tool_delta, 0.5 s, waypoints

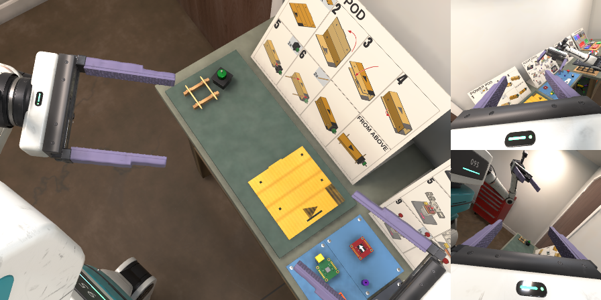R 140 617 82, -74 7 67, 58 -43 69, 128. L -99 504 222, 97 22 -5, -7 11 -99, 105. Base. Camera 940, -3 94 33, 100 3 0

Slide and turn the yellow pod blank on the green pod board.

R500500500 L427544597479478514479 B500500500
